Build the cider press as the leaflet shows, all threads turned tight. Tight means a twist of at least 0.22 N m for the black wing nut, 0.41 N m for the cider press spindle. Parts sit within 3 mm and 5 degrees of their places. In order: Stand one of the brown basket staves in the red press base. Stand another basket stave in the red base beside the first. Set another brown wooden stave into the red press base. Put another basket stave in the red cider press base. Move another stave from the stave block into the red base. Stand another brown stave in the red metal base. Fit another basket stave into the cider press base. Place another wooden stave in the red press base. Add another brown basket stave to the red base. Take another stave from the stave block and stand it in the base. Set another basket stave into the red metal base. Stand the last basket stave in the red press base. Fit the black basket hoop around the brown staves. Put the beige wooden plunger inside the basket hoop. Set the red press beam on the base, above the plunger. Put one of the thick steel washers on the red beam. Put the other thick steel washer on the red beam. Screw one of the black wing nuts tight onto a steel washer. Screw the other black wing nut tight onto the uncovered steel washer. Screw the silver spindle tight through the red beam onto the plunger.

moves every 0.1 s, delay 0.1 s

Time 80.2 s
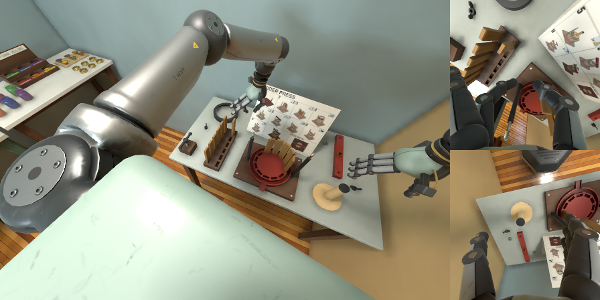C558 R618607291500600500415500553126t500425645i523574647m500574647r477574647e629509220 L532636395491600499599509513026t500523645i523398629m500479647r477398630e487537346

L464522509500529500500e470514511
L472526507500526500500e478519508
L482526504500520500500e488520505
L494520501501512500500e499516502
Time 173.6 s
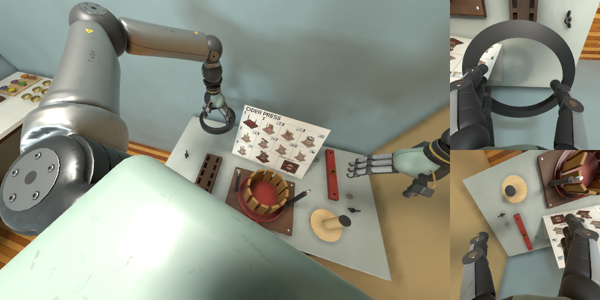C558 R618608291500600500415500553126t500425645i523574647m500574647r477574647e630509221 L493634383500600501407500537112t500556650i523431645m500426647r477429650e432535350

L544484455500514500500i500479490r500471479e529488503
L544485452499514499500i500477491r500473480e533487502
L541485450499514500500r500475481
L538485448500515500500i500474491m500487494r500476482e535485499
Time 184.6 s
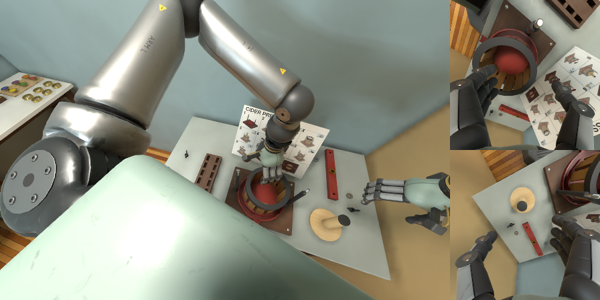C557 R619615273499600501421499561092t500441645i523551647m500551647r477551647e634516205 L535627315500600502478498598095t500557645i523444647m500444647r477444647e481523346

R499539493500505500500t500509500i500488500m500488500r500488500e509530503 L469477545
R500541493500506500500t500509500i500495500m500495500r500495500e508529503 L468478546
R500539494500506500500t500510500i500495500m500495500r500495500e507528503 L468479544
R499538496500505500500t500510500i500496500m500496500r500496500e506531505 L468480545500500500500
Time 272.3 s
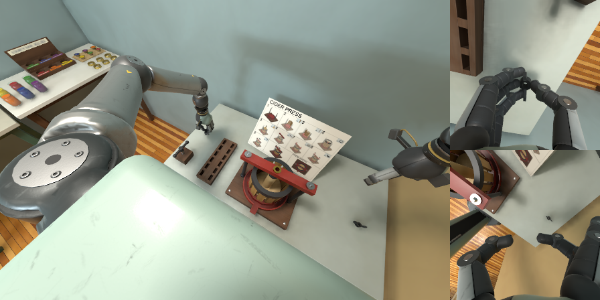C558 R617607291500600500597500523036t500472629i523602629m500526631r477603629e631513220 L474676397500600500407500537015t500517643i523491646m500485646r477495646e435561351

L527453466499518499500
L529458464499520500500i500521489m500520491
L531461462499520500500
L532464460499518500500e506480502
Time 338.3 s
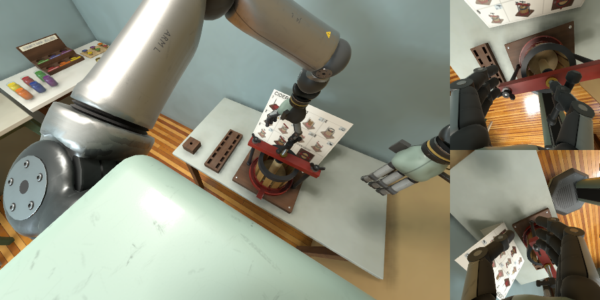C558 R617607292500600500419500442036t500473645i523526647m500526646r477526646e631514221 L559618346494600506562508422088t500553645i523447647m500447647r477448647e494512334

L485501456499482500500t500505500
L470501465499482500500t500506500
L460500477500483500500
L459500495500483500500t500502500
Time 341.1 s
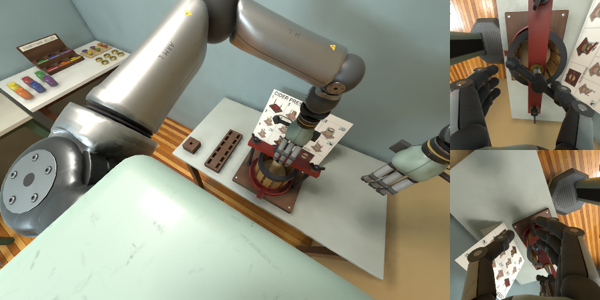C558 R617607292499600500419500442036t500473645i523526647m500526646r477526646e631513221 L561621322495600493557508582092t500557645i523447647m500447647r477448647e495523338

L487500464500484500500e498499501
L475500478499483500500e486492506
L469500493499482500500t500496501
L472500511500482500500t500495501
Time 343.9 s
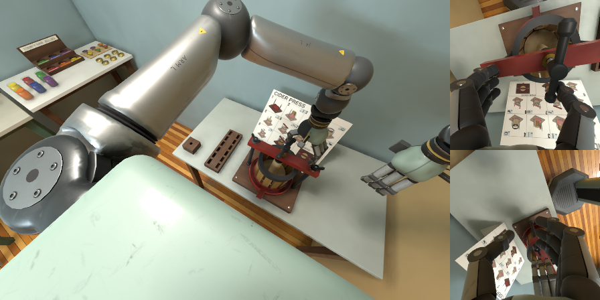C558 R617608292499600500419500442036t500473645i523526647m500526646r477526646e631514222 L575624327505600494433508574097t500561645i523447647m500447647r477448647e500530337

Lt500496500
hold
hold
L490499501501499501500
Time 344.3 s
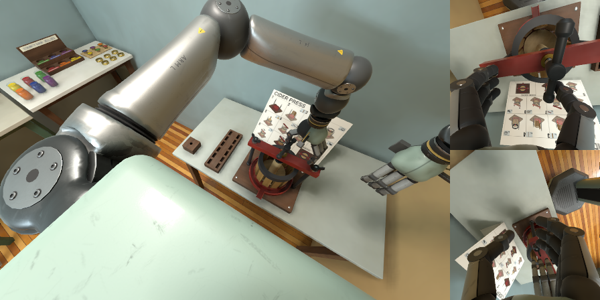C558 R617607292500600500419500441036t500473645i523526647m500526646r477526646e631514222 L575624328506600494433508574094t500558645i523447647m500447647r477448647e500530338

L481499502502498502500t500498500i500502500m500502500r500501500
L477499503503497502500i500505500m500505500r500504500
L477499504503498503500e492494503
L479499503502498503500i500505500m500505500r500505500
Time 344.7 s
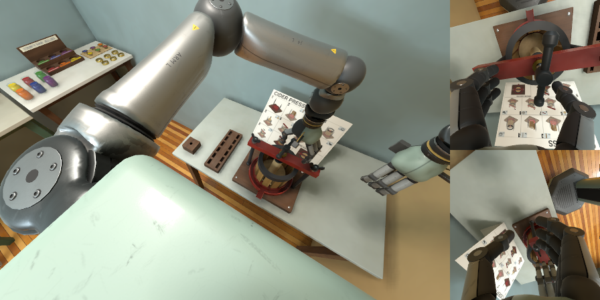C558 R617608292499600500419500442036t500473645i523526647m500526646r477526646e631514222 L569624329503600497431504572091t500557645i523449647m500448647r477449647e496529340

L481499503502498502500i500505500m500505500r500505500
L488499502i500505500m500505500r500505500
L495499500i500505500m500505500r500505500
Li500505500m500505500r500505500
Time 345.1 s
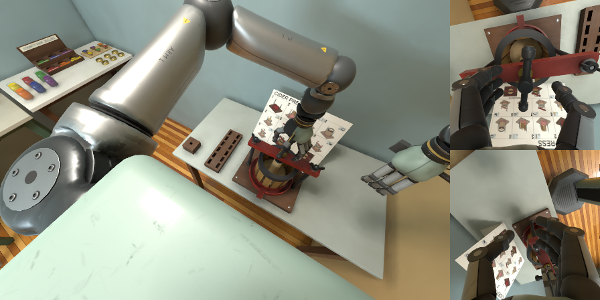C558 R617607292499600500419500442036t500473645i523526647m500526646r477526646e631514222 L562624330501600500430500571085t500557645i523455647m500454647r477454647e493527341

Li500505500m500505500r500505500
Li500505500m500505500r500505500
Li500505500m500505500r500505500
Li500505500m500505500r500505500
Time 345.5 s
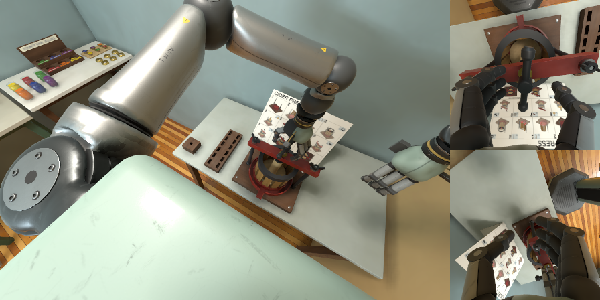C558 R617607292499600500419500442036t500473645i523526647m500526646r477526646e631514222 L562624330500600500430500571079t500557645i523460647m500460647r477460647e493527341

Li500505500m500505500r500505500
Li500505500m500505500r500505500
Li500505500m500505500r500505500
Li500505500m500505500r500505500
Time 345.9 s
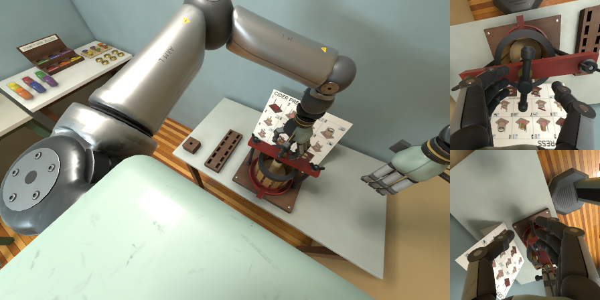C558 R617607292500600500419500442036t500473645i523526647m500526646r477526646e631514222 L562624330500600500430500571074t500557645i523466647m500465647r477465647e493527341

Li500505500m500505500r500505500
Li500505500m500505500r500505500
Li500505500m500505500r500506500
Li500505500m500505500r500506500
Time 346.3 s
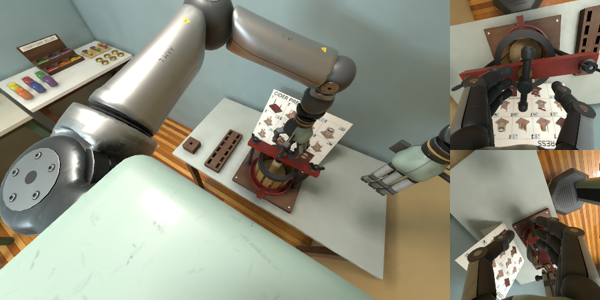C558 R617607292500600500419500442036t500473645i523526647m500526646r477526646e631514222 L562624330500600500430500571068t500557645i523472647m500471647r477471647e493527341

Li500505500m500505500r500506500
Li500505500m500505500r500506500
Li500505500m500505500r500506500
Li500505500m500505500r500506500
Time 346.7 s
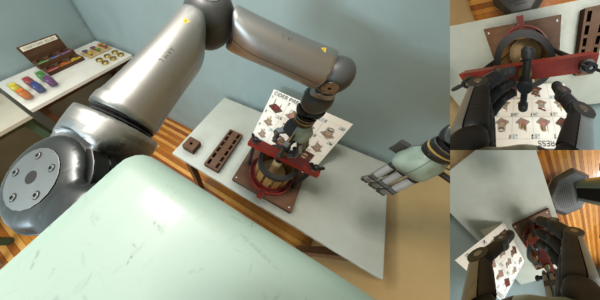C558 R617607292500600500419500442036t500473645i523526647m500526646r477526646e631514222 L562624330500600500430500571062t500557645i523477647m500477647r477478647e493527341

Li500505500m500505500r500506500
Li500505500m500505500r500506500
L498499500500502500500i500505500m500501500r500506500
L498499500500514500500i500505500r500506500
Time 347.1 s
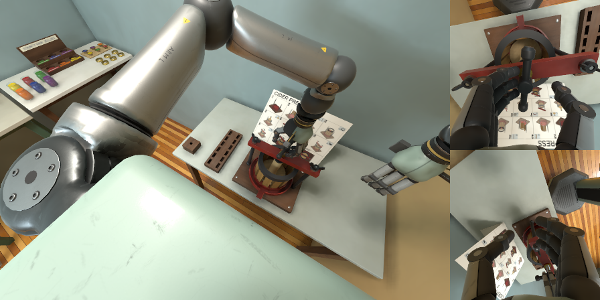C558 R617607292499600500419500442036t500473645i523526647m500526646r477526646e631514222 L562624330500600500430500571058t500557645i523483647m500481647r477485647e493527341

L497500500500528500500i500505500r500506500
L497500499501536500500i500501500r500506500
L497499500501538500500i500502499r500506500e504489494
L497499500500538500500t500483500i500509497m500506498r500504498
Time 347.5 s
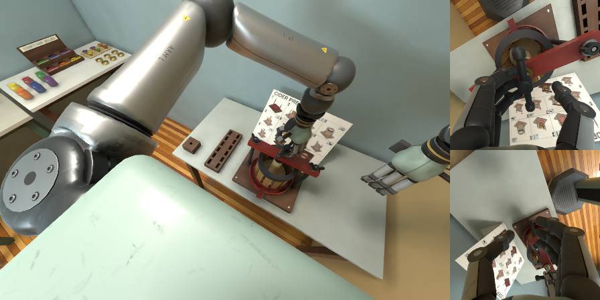C558 R617607292499600500419500442036t500473645i523526647m500526646r477526646e631514222 L562624330500600500458500591058t500557645i523483648m500481647r477491647e493525341

L497499500500538500500t500468497i500517493m500513495r500510494
L497499501501539500500t500454491i500525489m500520492r500515490
L497498502501538500500t500460488i500525488m500520491r500516490
L497497505501538500500t500468487i500528488m500523491r500516493
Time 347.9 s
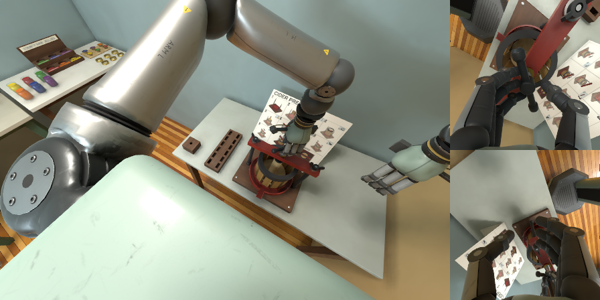C558 R617607292499600500419500442036t500473645i523526647m500526646r477526646e631513222 L562624329500600499514501599026t500531643i523486647m500487645r477500643e494521339

L497497505501534500500t500473488i500534486m500526490r500516494e502488494
R498499501 L497497505501522500500i500536485m500526490r500514495e503490494
Li500536483
hold
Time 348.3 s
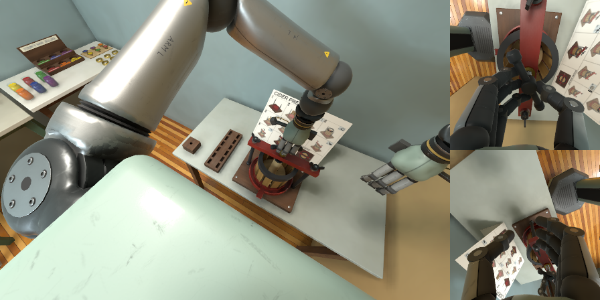C557 R617607293500600500419500441036t500473645i523526647m500526646r477526646e631514223 L561625329500600499556501583018t500526642i523486650m500489646r477507642e494517337

hold
L500498503501490500500t500478492i500527488m500519492r500508496
L500499500500480500500t500492498i500510497m500507498r500503499
L500498499500485500500t500500499i500498500m500499500r500501499
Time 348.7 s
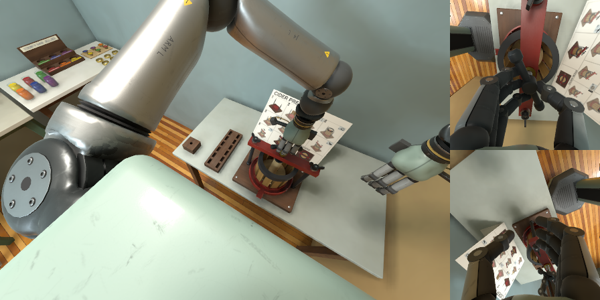C557 R617607293499600500419500442036t500473645i523526647m500526646r477526646e631514223 L561624329500600499554501584018t500526642i523487650m500490646r477507643e494517338

L498496500t500500499r500502499
L498489500t500501500i500495501r500502498
L498482500m500500499r500502498
L498479500t500502500i500496499m500497499r500501497
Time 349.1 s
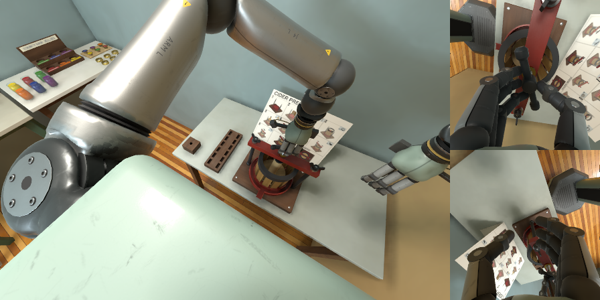C558 R617607292499600500419500442036t500473645i523526647m500526646r477526646e631513222 L562623328500600499540501592023t500528642i523486650m500488647r477502645e494518337

L496480500t500501500i500498499m500498499r500499499
L488480506t500506501i500496498m500492500r500490502
L477479513500502500500t500510502i500492498m500486501r500481504
L461481522500504500500t500513502i500487498m500484501r500477503e463484509
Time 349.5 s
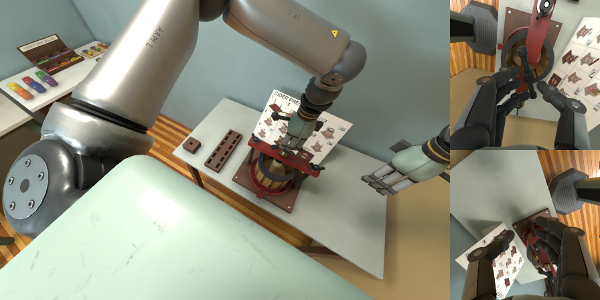C558 R617607292500600500419500442036t500473645i523526647m500526646r477526646e631514222 L560614330500600499539501592027t500530643i523483649m500485646r477502643e490513337

L448486529500506500500t500514501i500483498m500485500r500476502e452486511
L442490531500506500500t500514501i500484499m500487500r500474501e448491511
L442493532500506500500t500514501i500486500m500488500r500477501e448495509
L442493533501505500500t500511500i500489500m500490500r500483500e448496505
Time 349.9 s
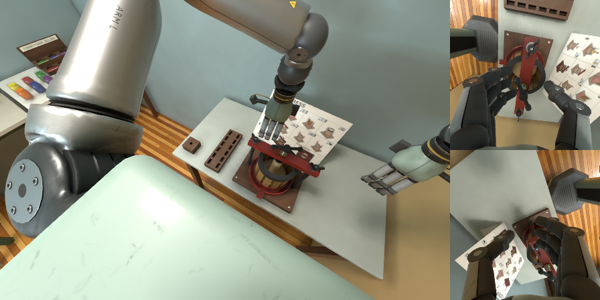C558 R617607292499600500419500442036t500473645i523526647m500526646r477526646e631514222 L540608341500600499546500589059t500545645i523467647m500467647r477475646e470507341

L444494532501505500500m500493500r500490500e451499502
L445494531500505501500t500502500i500497500e452505502
L447496530500505501500e454513503
L456501525501504500500t500498500
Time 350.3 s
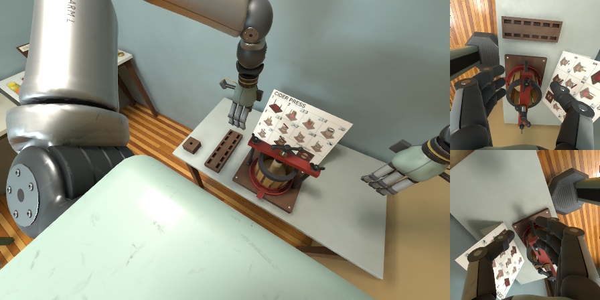C558 R617607292499600500419500442036t500473645i523526647m500526646r477526646e631514222 L516605356500600500553500585079t500554645i523457647m500458647r477458647e446506343

L467506518501503500500t500497500
L484505508500502501500t500497500
Lt500497500
Lt500497500
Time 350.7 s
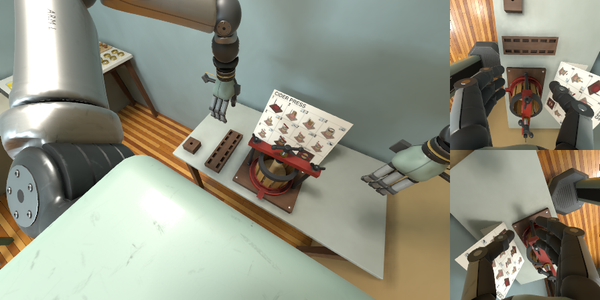C558 R617607292500600500419500442036t500473645i523526647m500526646r477526646e632514222 L502607364501600500557500582077t500552645i523457647m500457647r477457647e435511343

Lt500497500
Lt500496500
Lt500496500
Lt500496500
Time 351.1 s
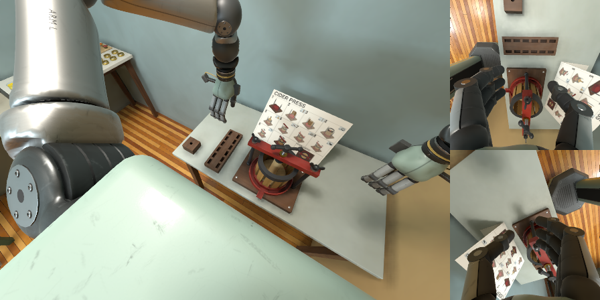C558 R617607292500600500419500442036t500473645i523526647m500526646r477526646e631514222 L502607364500600500557500582074t500549645i523457647m500457647r477457647e434511343

Lt500497500
hold
hold
L500499499t500499500
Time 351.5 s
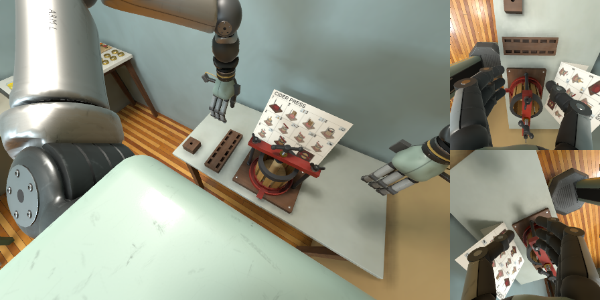C558 R617607292500600500419500442036t500473645i523526647m500526646r477526646e631514222 L502607364500600500557500582071t500546645i523457647m500457647r477457647e435511343

hold
hold
hold
hold
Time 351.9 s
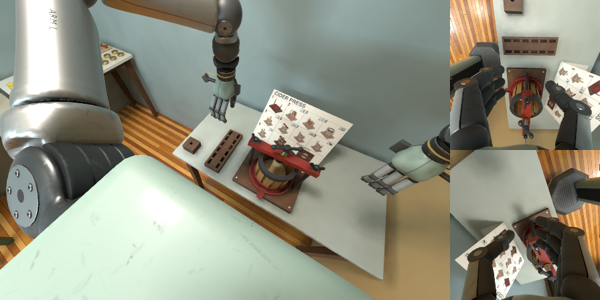C558 R617607292500600500419500442036t500473645i523526647m500526646r477526646e631514222 L502607364500600500557500582070t500545645i523457647m500457647r477457647e435511343

hold
hold
hold
hold
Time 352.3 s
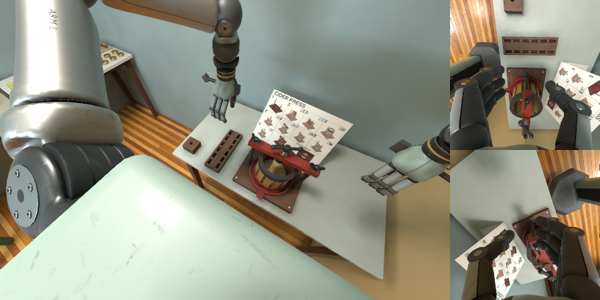C558 R617607292500600500419500442036t500473645i523526647m500526646r477526646e631514222 L502607364500600500557500582070t500545645i523457647m500457647r477457647e435511343

done
